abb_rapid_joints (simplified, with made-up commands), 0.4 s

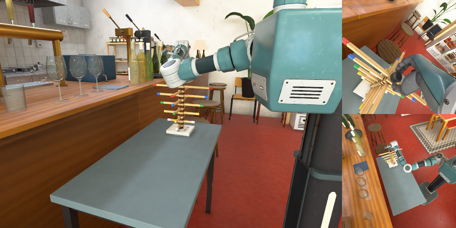R joints 72 17 70 85 -70 -75 2, 367 -690 1054, 0 1 -100, -11 -99 -1, 35, tips 15 22 124, 24 72 125, 7 72 126, -10 40 64, -21 39 59. Torso joints 733. Base. Camera 264 592 1215, 13 -95 -28, -99 -13 1
MoveAbsJ [71.6,16.8,70.4,85.1,-69.6,-75.4,1.8], v10, fine, tool0;
g_MoveTo 34.7;
Set_thumb [15.1,22.1,124.4];
Set_index [24.1,71.9,125.5];
Set_middle [6.6,71.7,125.8];
Set_ring [-9.6,40.1,63.9];
Set_little [-21.4,39.0,58.7];
Set_torso [732.7];
Set_base [0.0,0.0,0.0];

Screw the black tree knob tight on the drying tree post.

MoveAbsJ [73.7,23.4,75.9,87.6,-43.5,-86.6,-51.4], v80, fine, tool0;
g_MoveTo 34.1;
Set_thumb [15.0,22.1,124.4];
Set_index [24.1,72.0,125.5];
Set_middle [6.6,71.6,125.8];
Set_ring [-9.6,40.1,65.9];
Set_little [-21.3,39.1,58.8];
Set_base [-0.2,0.0,0.0];
